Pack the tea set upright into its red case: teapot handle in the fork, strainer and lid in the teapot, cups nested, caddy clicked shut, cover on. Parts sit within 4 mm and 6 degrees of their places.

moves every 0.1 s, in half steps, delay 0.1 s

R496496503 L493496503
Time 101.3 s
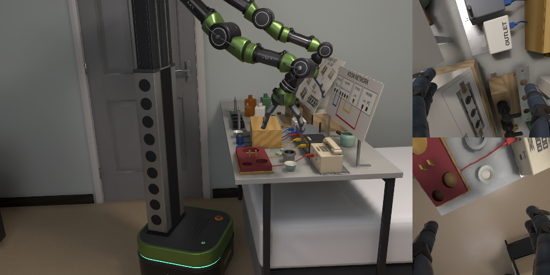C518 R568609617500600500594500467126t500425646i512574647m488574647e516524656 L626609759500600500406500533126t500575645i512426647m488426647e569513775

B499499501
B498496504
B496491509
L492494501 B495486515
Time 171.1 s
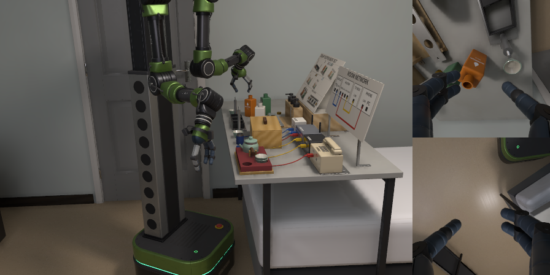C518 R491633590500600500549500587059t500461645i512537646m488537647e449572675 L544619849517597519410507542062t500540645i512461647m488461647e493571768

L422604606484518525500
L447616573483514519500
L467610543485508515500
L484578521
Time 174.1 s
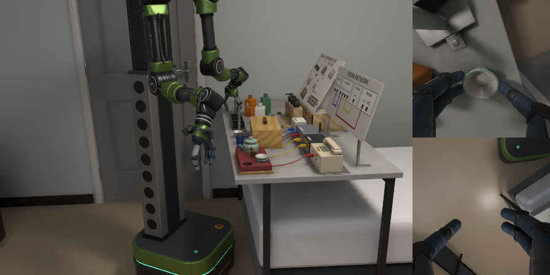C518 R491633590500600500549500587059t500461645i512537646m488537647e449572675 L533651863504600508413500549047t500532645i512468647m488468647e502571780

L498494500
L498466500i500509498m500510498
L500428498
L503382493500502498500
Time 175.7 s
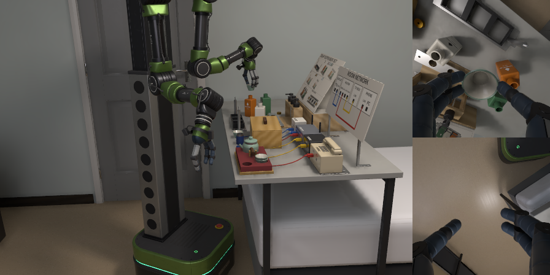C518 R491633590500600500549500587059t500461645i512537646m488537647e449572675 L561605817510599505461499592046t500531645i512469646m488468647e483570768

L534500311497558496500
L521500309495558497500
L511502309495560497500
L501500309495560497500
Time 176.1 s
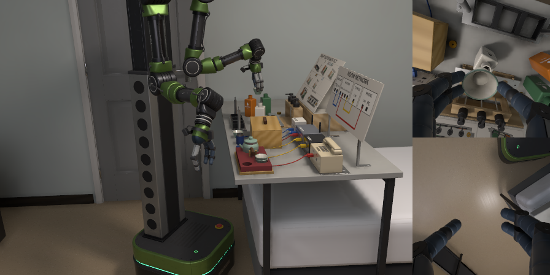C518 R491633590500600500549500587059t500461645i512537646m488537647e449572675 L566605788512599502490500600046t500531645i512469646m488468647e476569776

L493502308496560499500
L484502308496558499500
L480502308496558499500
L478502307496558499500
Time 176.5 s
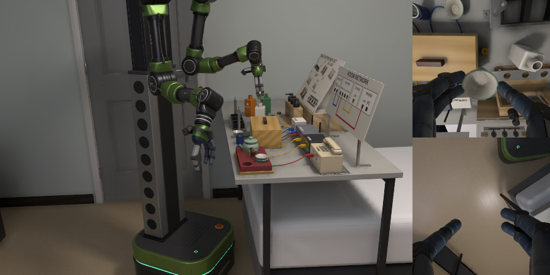C518 R491633590500600500549500587059t500461645i512537646m488537647e449572675 L564605759513599497521500598046t500531645i512469646m488468647e480569785

L476500307496560501500
L476500307496560501500
L476500307496560501500
L476500307496560501500
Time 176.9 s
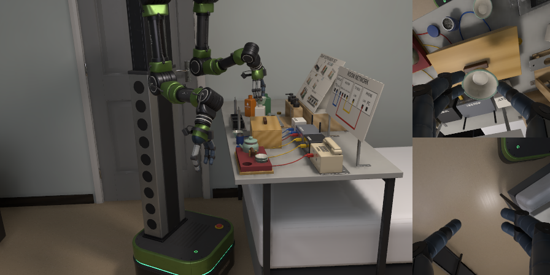C518 R491633590500600500549500587059t500461645i512537646m488537647e449572675 L562605730512599493550501587046t500531645i512469646m488468647e492571782

L476500305498558502500
L476498305500558502500
L476498305500558502500
L476498305500560500500
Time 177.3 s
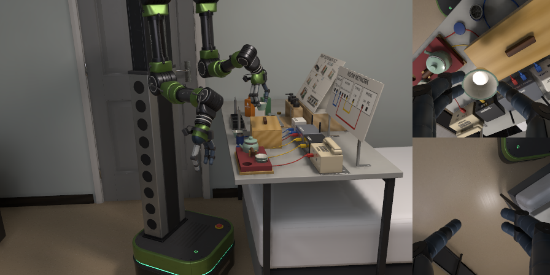C518 R491633590500600500549500587059t500461645i512537646m488537647e449572675 L558605701508599490573501568046t500531645i512469646m488468647e502571768

L476500305500560500500
L476506307502560500500
L476516309502558500500
L478538315502558500500
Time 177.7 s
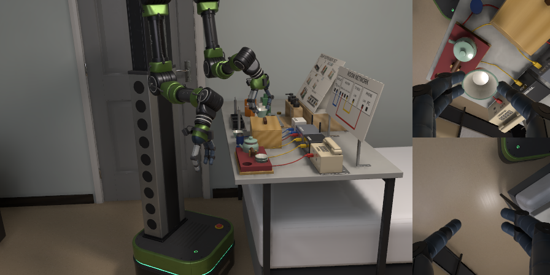C518 R491633590500600500549500587059t500461645i512537646m488537647e449572675 L555606671505599490591500542046t500531645i512469646m488468647e508568749

L477562325500558500500
L480596351500558500500
L484620383500556500500
L488628423500542502500
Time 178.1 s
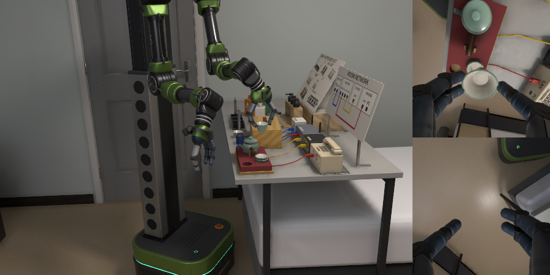C518 R491633590500600500549500587059t500461645i512537646m488537647e449572675 L552618646502600491599499513046t500531645i512469646m488468647e510561733

L492616455498528502500
L494582481498514500500
hold
hold
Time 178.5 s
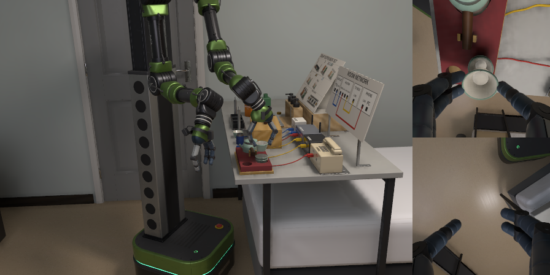C518 R491633590500600500549500587059t500461645i512537646m488537647e449572675 L551634641500600491600500501046t500531645i512469646m488468647e512558727

hold
hold
hold
L501512504498500502500
L503524504496500503500
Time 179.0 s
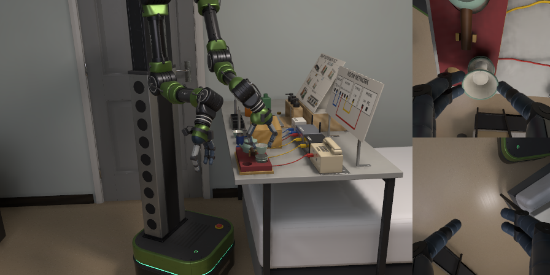C518 R491633590500600500549500587059t500461645i512537646m488537647e449572675 L551634641500600491600500501046t500531645i512469646m488468647e512558727

L503536504
L501542504
L501540504
L498534502t500492499i500507499m500508499
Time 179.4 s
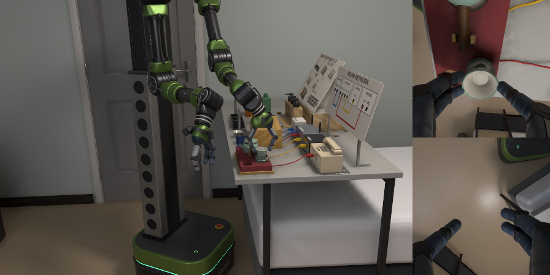C518 R491633590500600500549500587059t500461645i512537646m488537647e449572675 L552640641499599490600501501046t500531645i512469646m488468647e512557725

L498522502t500497500i500502500m500503500
L498512502500500500500t500501500i500499500m500499500
Lt500502500i500498500m500498500
Lt500503500i500497500m500497500
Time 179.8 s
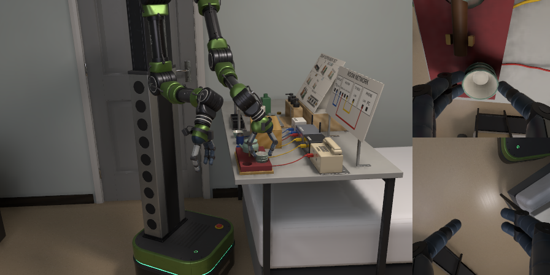C518 R491633590500600500549500587059t500461645i512537646m488537647e449572675 L552643641499599490600501501049t500533645i512467647m488467647e513556724

Lt500504500i500496500m500496500
Lt500504500i500496500m500496500
Lt500503500
Lt500502500
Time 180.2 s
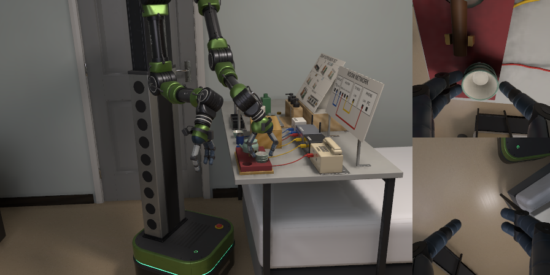C518 R491633590500600500549500587059t500461645i512537646m488537647e449572675 L552644641499599490600501501057t500537645i512463647m488463647e513556724

hold
L499492504
L498466511500496500500
L496434521500492500500t500502500i500498500m500498500
L492414552500484500500
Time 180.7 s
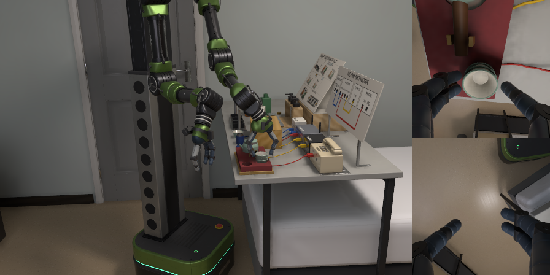C518 R491633590500600500549499587059t500461645i512537646m488537647e449572675 L552640641499599490600501503059t500538645i512463647m488462647e512557726

L484410586500480500500
L478426620500476500500
L474446641500474500500
L472466654502472500500
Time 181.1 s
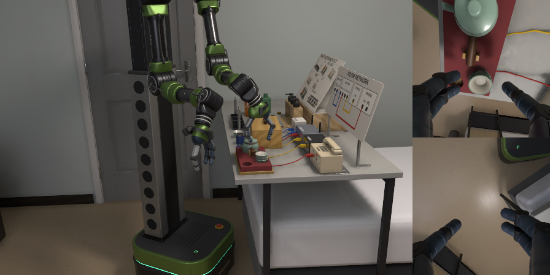C518 R491633590500600501549499587059t500461645i512537646m488537647e449572675 L549628656501599489599501514062t500540645i512461646m488461647e508566743

L473480658502472502500
L473488658502472502500
L473494658502472502500
L471498658502472500500
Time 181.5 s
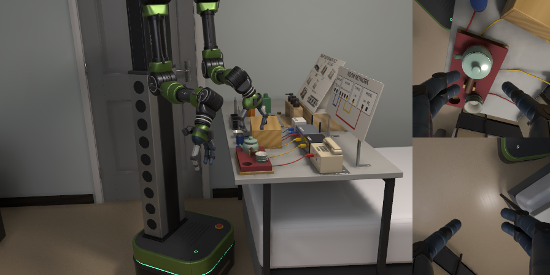C518 R491633590500600500549499587059t500461645i512537646m488537647e449572675 L545625679502599490596501528062t500540645i512461646m488461647e502571763

L471500660502474500500
L471500658502474500500
L473500658502474500500
L473500658502472500500
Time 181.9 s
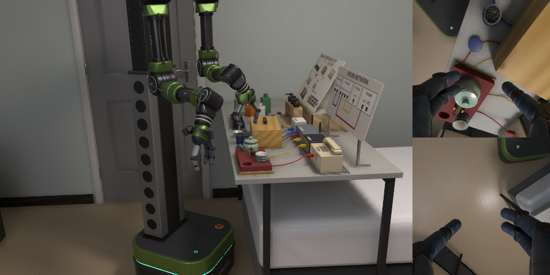C518 R491633590500600500549500587059t500461645i512537646m488537647e449572675 L540625707504599491590501543062t500540645i512461646m488461647e496571784

L472504656502472500500
L472510656502472500500
L472520654502472500500
L473536650502474500500
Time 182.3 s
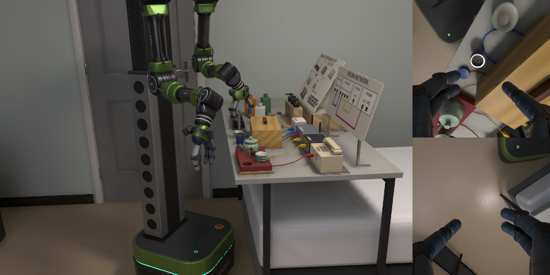C518 R491633590500600500549500587059t500461645i512537646m488537647e449572675 L536627730505600492583501556062t500540645i512461646m488461647e488567803

L473552639502474500500
L478570610502476500500
L484576576500480500500
L490560543500486500500
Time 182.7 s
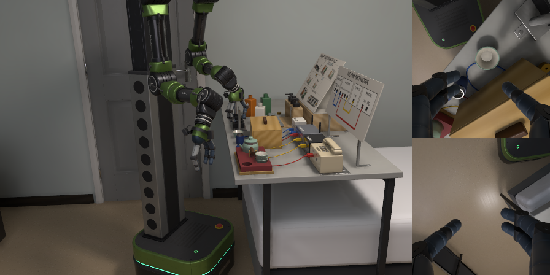C518 R491633590500600500549500587059t500461645i512537646m488537647e449572675 L533636746506600493576500565062t500540645i512461646m488461647e480561814

L496536521
hold
hold
hold
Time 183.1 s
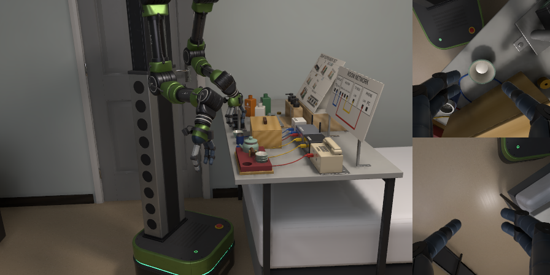C518 R491633590500600500549500587059t500461645i512537646m488537647e449572675 L533640748506600493574500567062t500540645i512461646m488461647e478560814

hold
L500518500
L500536500502500500500
L502550500
L500552502
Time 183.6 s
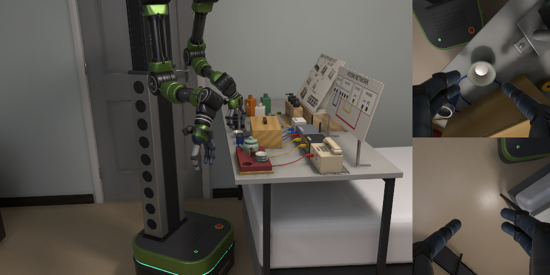C518 R491633590500600500549500587059t500461645i512537646m488537647e449572675 L533645748506600494574500567062t500540645i512461646m488461647e479561812

L500546500
L498538502
hold
hold
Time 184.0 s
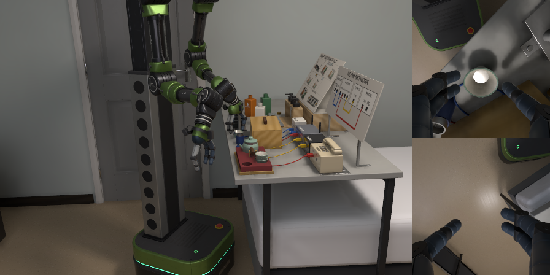C518 R491633590500600500549500587059t500461645i512537646m488537647e449572675 L533651748506600494574500567062t500540645i512461646m488461647e480562811

L500504500
Lt500496500i500504500m500504500
Lt500495500i500505500m500505500
Lt500495500i500505500m500505500
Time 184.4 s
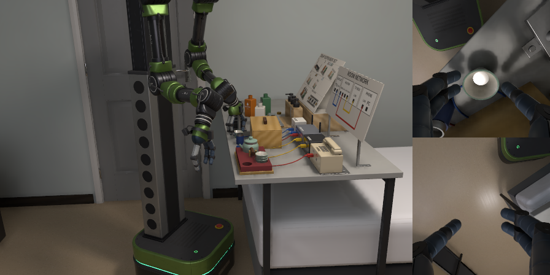C518 R491633590500600500549500587059t500461645i512537646m488537647e449572675 L533652748506600494574500567055t500536645i512465647m488465647e480562810

Lt500495500i500505500m500505500
Lt500495500i500505500m500505500
Lt500495500i500505500m500505500
Lt500499500i500501500m500501500
Lt500496499i500503499m500504499
Lt500492498i500506499m500507498
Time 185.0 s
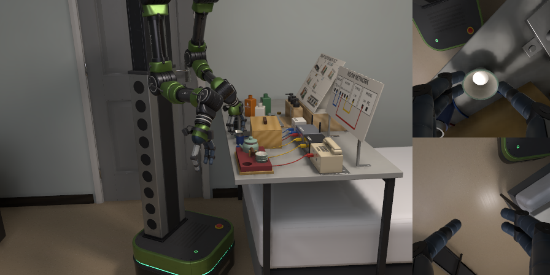C518 R491633590500600500549500587059t500461645i512537646m488537647e449572675 L533652748506600494574500567047t500532645i512469646m488468647e480562810

Lt500488497i500508498m500509498
L498494502
L498466500i500509498m500509498
L499432496
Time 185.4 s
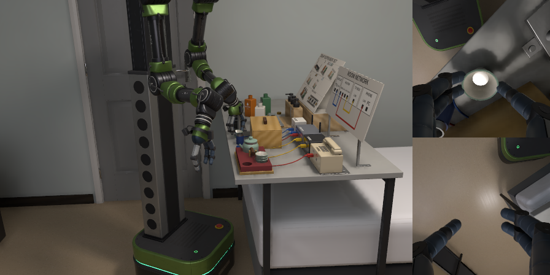C518 R491633590500600500549500587059t500461645i512537646m488537647e449572675 L533649748506600494574500567045t500531645i512469646m488469646e480562811

L503396483500506500500
L504376467500512500500
L509374441500520500500
L513384416500524500500
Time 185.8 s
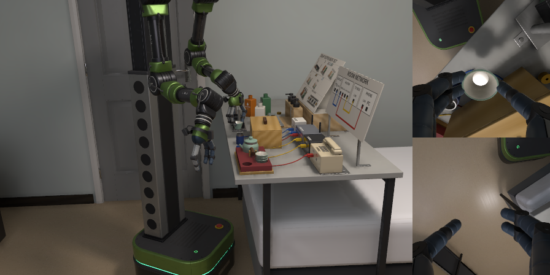C518 R491633590500600500549500587059t500461645i512537646m488537647e449572675 L534634744506600494577500564045t500531645i512469646m488469646e480561813

L516406391500526500500
L519426374500526502500
L521450362500526502500
L523466353500526502500
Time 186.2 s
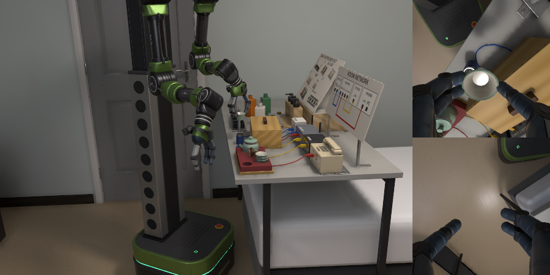C518 R491633590500600500549500587059t500461645i512537646m488537647e449572675 L537621727504600493585500553045t500531645i512469646m488469646e488567802

L523480351500526500500
L525488349498526500500
L523494349498526500500
L525496349498526500500
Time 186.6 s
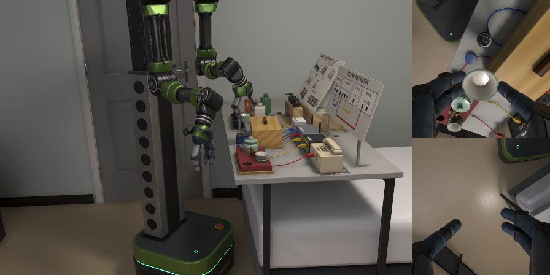C518 R491633590500600500549500587059t500461645i512537646m488537647e449572675 L541619703503600493591500540045t500531645i512469646m488469646e496571782

L523498349498526500500
L525498351498526500500
L525498351498526498500
L525500351498526498500
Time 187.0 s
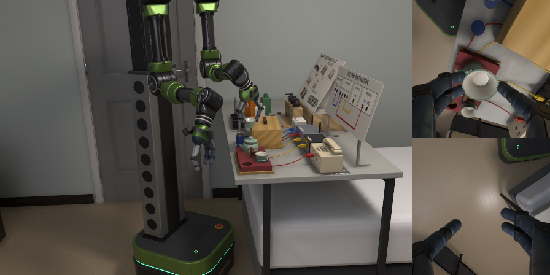C518 R491633590500600500549500587059t500461645i512537646m488537647e449572675 L545619680502600492596500527045t500531645i512469646m488469646e502571762

L523504351498526498500
L523512351498526500500
L524524355498526500500
L523538363498526500500
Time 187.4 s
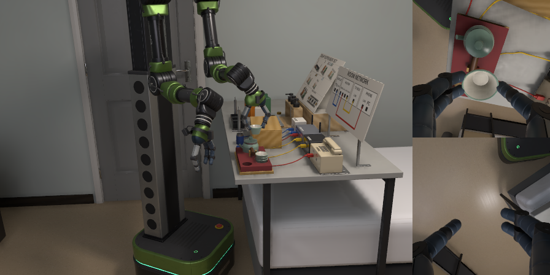C518 R491633590500600500549500587059t500461645i512537646m488537647e449572675 L549621657501600492599500514045t500531645i512469646m488469646e508565742

L518554391498524500500
L514564420498520500500
L506552456
L503530481498508498500
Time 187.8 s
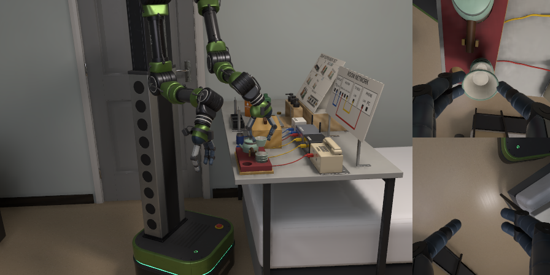C518 R491633590500600500549500587059t500461645i512537646m488537647e449572675 L551630641499600492600501502045t500531645i512469646m488469646e511558728

hold
hold
hold
hold
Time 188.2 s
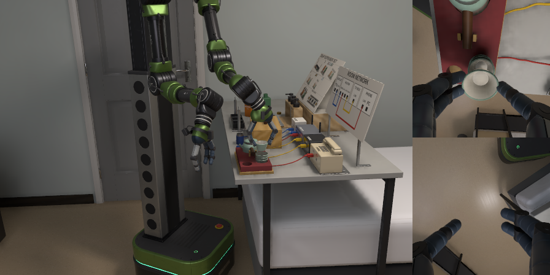C518 R491633590500600500549500587059t500461645i512537646m488537647e449572675 L551631641500600492600500501045t500531645i512469646m488469646e512558727

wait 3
L501498504
hold
hold
L501510504
L501524506
L501538506
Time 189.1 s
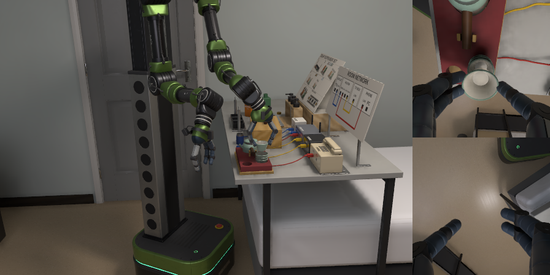C518 R491633590500600500549500587059t500461645i512537646m488537647e449572675 L552632641500600492600500501045t500531645i512469646m488469646e512558727

L501542504498500500500
L500540502
L500534502t500492499i500506499m500507499
L498522502t500497500i500502500m500502500
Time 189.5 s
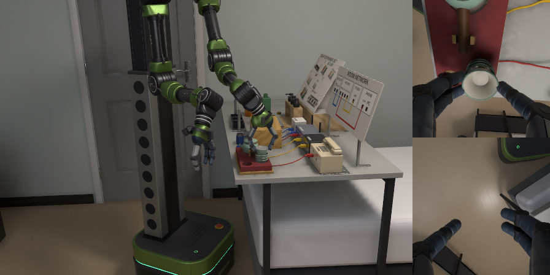C518 R491633590500600500549500587059t500461645i512537646m488537647e449572675 L552639641500600491600500501045t500531645i512469646m488469646e512556725

Lt500501500i500499500m500499500
Lt500502500i500498500m500498500
Lt500503500i500497500m500497500
Lt500504500i500496500m500496500
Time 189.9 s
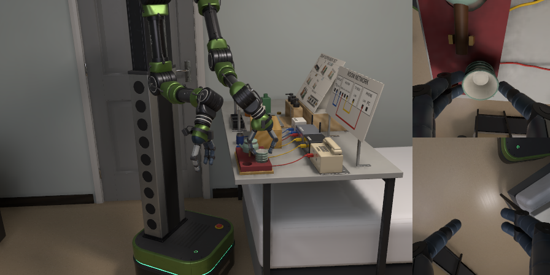C518 R491633590500600500549500587059t500461645i512537646m488537647e449572675 L552641641500600491600500501050t500534645i512467646m488467647e512556725

Lt500504500i500496500m500496500
Lt500503500
Li500498500m500498500
Lt500501500
L501494504500498500500
L498466509500494500500
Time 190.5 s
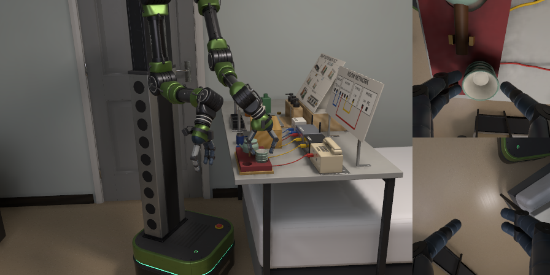C518 R491633590500600500549500587059t500461645i512537646m488537647e449572675 L552641641500600491600500501058t500538645i512463646m488463647e512556725

L496438521498488500500t500496500i500504500m500504500
L488424553498482500500t500495500i500505500m500505500
L482428589496474499500i500505500m500505500
L474448623498470498500t500498500i500501500m500502500
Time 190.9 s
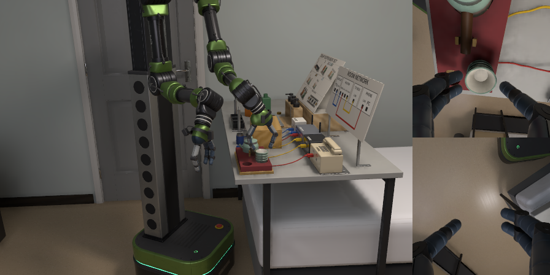C518 R491633590500600501549499587059t500461645i512537646m488537647e449572675 L551633645500600490600500507051t500534645i512467646m488466647e510561733

L471468640496466499500t500495499i500504499m500504499
L469486648498466500500t500498500i500501500m500502500
L467494651498466500500t500495499i500505499m500505499
L468498653498466500500t500501501i500500501m500500501
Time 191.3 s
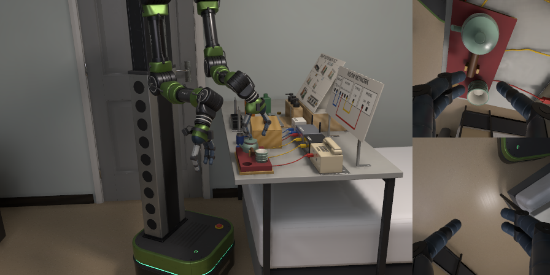C518 R491633590500600500549499587059t500461645i512537646m488537647e449572675 L547628665503599488597500524044t500531645i512469646m488469646e505569753

L468500653498464498500t500502501
L468500655498464498500
L468500653498466498500m500499500
L468500653498466498500
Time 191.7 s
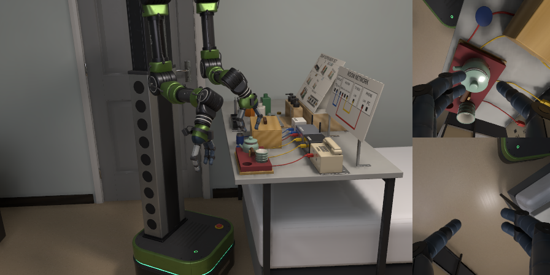C518 R491633590500600500549499587059t500461645i512537646m488537647e449572675 L542627688506599487591500542046t500532646i512469647m488469647e499572774

L469504650498466498500
L470516646498466498500
L471532638498466498500
L476554610498470498500
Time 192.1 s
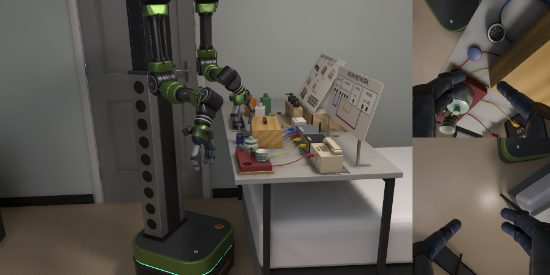C518 R491633590500600500549500587059t500461645i512537646m488537647e449572675 L538629710509599487582500557046t500532646i512469647m488469647e494570793

L482566577500474498500
L490556543
hold
hold
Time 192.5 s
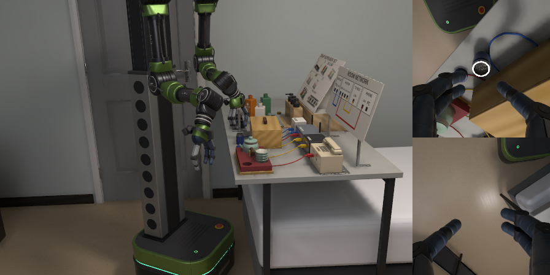C518 R491633590500600500549500587059t500461645i512537646m488537647e449572675 L535637722511599487574500567046t500532646i512469647m488469647e492568799

hold
hold
L498500502
L498502502
L496518501498500500500
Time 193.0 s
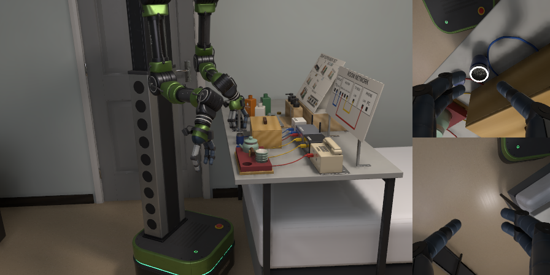C518 R491633590500600500549500587059t500461645i512537646m488537647e449572675 L535639723511599488574500568046t500532646i512469647m488469647e492568799

L496534499
L496548499
L498552498
L498548500500500498500
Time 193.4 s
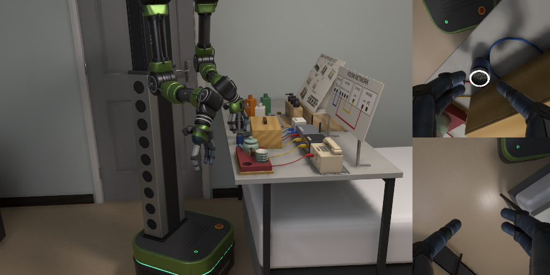C518 R491633590500600500549500587059t500461645i512537646m488537647e449572675 L535645722511599487574500568046t500532646i512469647m488469647e492568798

L498538500t500496500i500505500m500505500
L498524500t500495500
Lt500495500i500506500m500506500
Lt500495500i500506500m500506500
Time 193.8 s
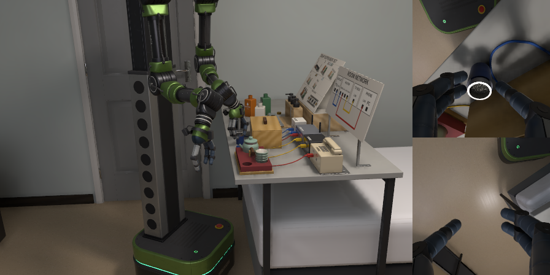C518 R491633590500600500549500587059t500461645i512537646m488537647e449572675 L535650722512598487574500568037t500528646i512474647m488474647e493569797

Lt500495500i500506500m500506500
Lt500498500i500502500m500506500
Lt500497499i500503499m500503499
Lt500492498i500506498m500505498
Lt500488496i500509497m500508497
hold
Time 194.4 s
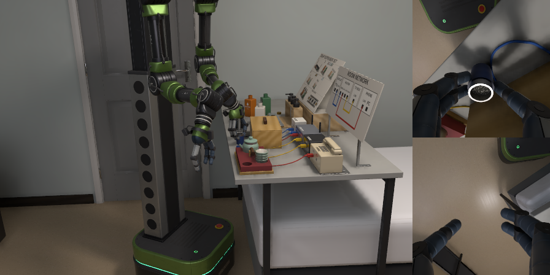C518 R491633590500600500549500587059t500461645i512537646m488537647e449572675 L534650722512598487574500568031t500525646i512477647m488477647e493569797

L498494502t500488496i500509497m500509497
L498464498500504500500t500489497
L499430494500508500500
L500396476500524500500
